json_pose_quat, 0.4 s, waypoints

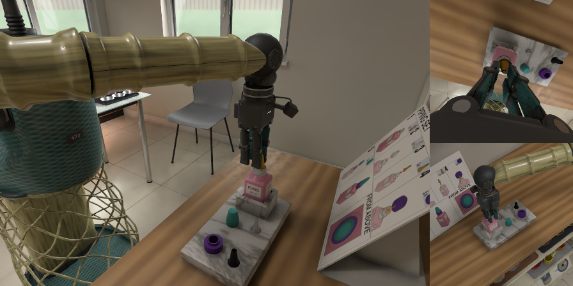R 776 92 169, 1 0 -100, -4 -100 0, 18. Camera 981 -427 488, -46 76 -46, 86 51 0
{"arm": {"position": [0.776, 0.092, 0.169], "rotation": [0.001, -1.000, 0.019, -0.003], "gripper": 0.018}}

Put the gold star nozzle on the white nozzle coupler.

{"arm": {"position": [0.777, 0.092, 0.169], "rotation": [0.000, -1.000, 0.019, -0.003], "gripper": 0.031}}
